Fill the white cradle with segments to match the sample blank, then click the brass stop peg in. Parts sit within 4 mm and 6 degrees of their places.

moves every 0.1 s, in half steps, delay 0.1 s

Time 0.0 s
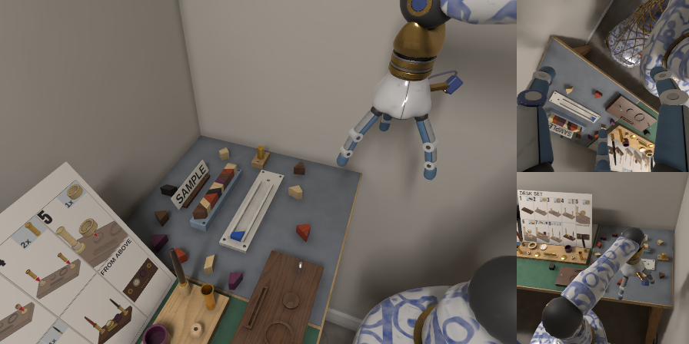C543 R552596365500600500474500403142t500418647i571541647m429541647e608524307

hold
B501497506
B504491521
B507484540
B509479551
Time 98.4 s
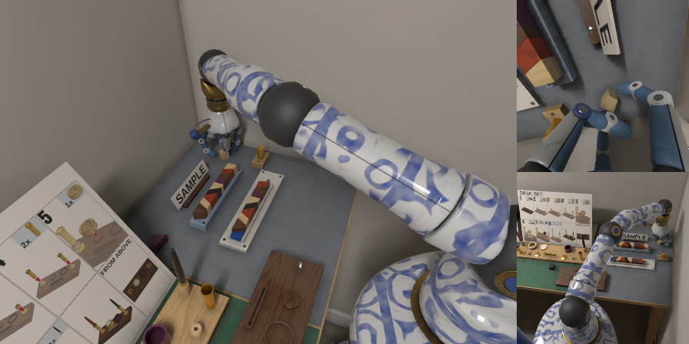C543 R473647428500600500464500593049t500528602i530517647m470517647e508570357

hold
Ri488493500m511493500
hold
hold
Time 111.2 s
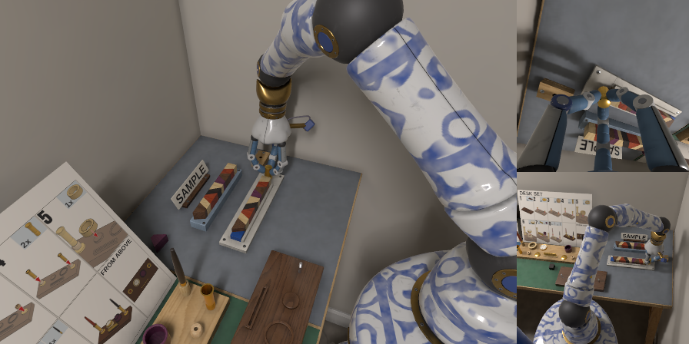C543 R503640406496599489463489408012t500489645i512507645m486508646e525532347

hold
R499500499
R499506499t500536470i457475449
R499510499
R500514500
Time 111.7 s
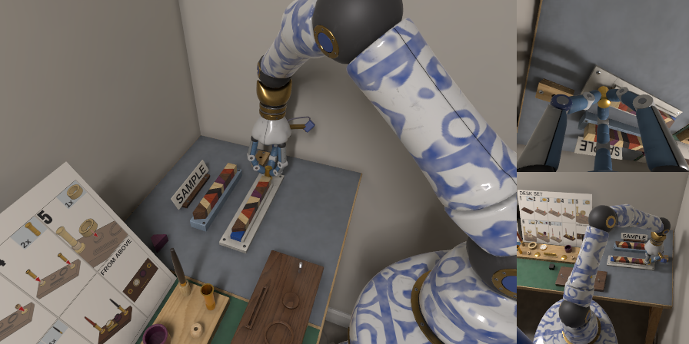C543 R503641406496599490463489408012t500488645i512507645m486508646e524533348

R499516499
R499518499
R500520497
R500520497
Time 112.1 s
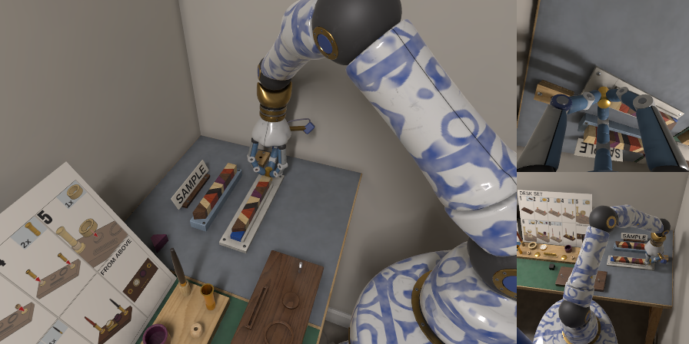C543 R503643406495599489463489408012t500488645i512507645m486508645e524533348

R499518499t500537469i457475450
R499522499
R499522499
R499522499
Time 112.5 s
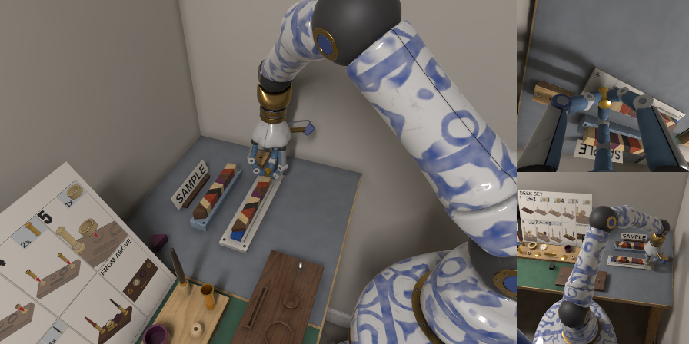C543 R503643405495599490463489408012t500490644i512508645m487509645e524534348

hold
hold
R497520497503500497500
R496518496507500496500
R497518494509500495500
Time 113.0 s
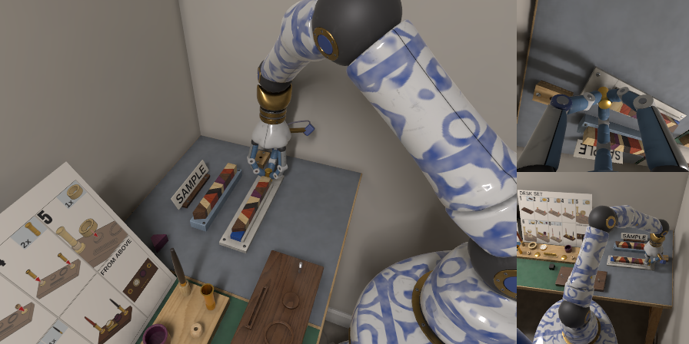C543 R503643405496600493462492408012t500489644i512508645m487509645e524533347

R497516497
R497516497500500497500
hold
hold
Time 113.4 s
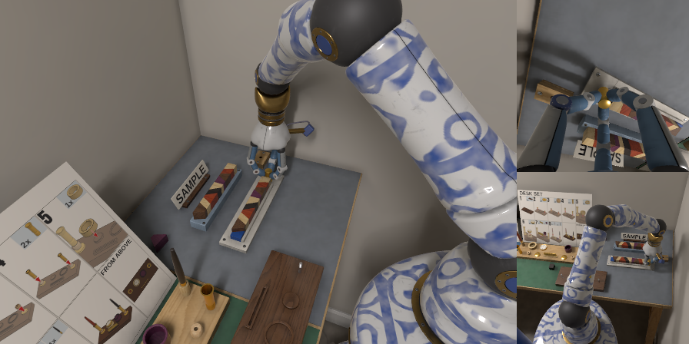C543 R503643405497600495462494408012t500489644i512508645m487509645e523533346

R497502500t500521487i473484480m528483480
R499502499t500501500i499500500m501500500
Rt500499500i500501500m500501500
R500504500i500501500m499500500
Rt500499499i500501500m499500500
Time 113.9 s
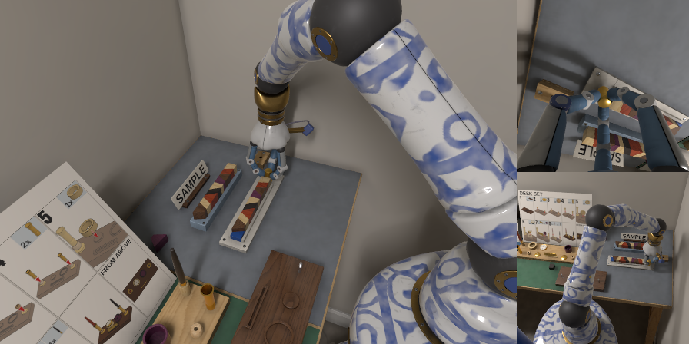C543 R502643405498600495462494408016t500487645i514508646m485510646e523532345

R501498501t500498499i501501499m499501499
R501486501t500489501i507504500m492504500
R500472500t500482502i515508500m485508500
R499452499i513507501m488506501
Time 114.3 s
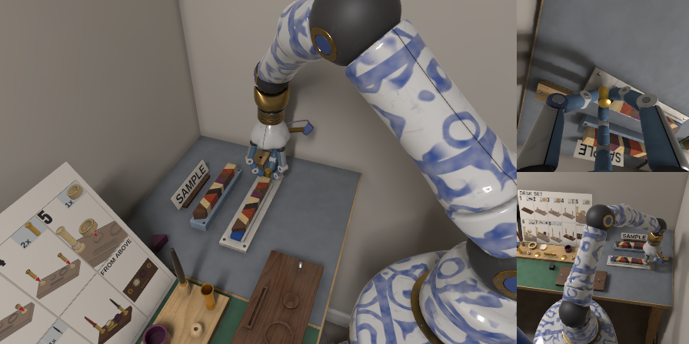C543 R502641405498600494462494408027t500480645i518511646m481512646e524531345

R499434496i508504501m493503501
R503422486
R507416478
R510424472e526462460
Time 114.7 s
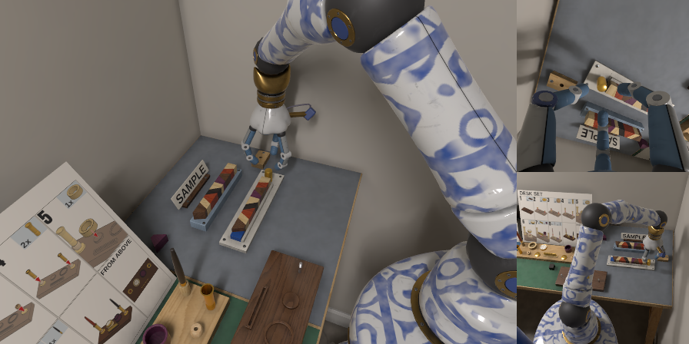C543 R503627403498600495462494408050t500468646i529517647m471517647e529524339

R510438469
R507458475
R505472482
R503486492
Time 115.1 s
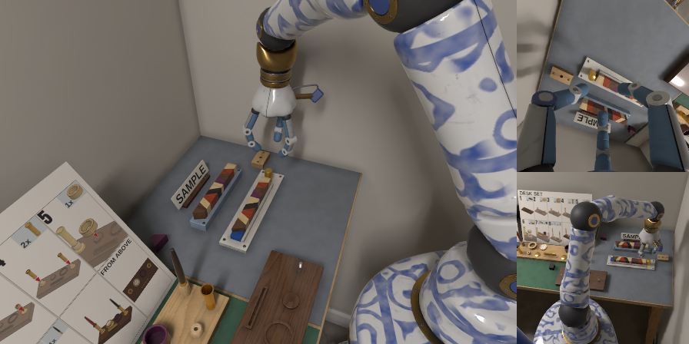C543 R504615398498600495462494408050t500467646i529517647m471517647e534518332

hold
hold
hold
hold
